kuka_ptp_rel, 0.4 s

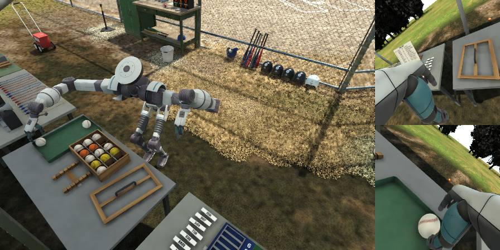R joints 115 82 -70 97 -104 63 -157, 753 -591 97, 0 0 -100, 100 -10 0, 50, tips 21 9 153, 21 106 155, 9 55 93. L joints 146 95 -67 111 88 -96 22, 535 595 340, 0 1 -100, -99 -13 0, 50, tips 21 -10 153, 21 -106 155, 9 -54 93. Torso joints 258. Base. Camera 1503 1026 1355, -69 -27 -67, -35 94 -1

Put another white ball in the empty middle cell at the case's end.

R: PTP_REL {A1 -2.72, A2 0.20, A3 -0.87, A4 0.39, A5 -1.29, A6 -3.37, A7 1.10}
R: GRIP(50.4)
L: PTP_REL {A1 0.01, A2 0.06, A3 0.01, A4 0.01, A5 0.03, A6 0.01, A7 -0.03}
L: GRIP(50.1)
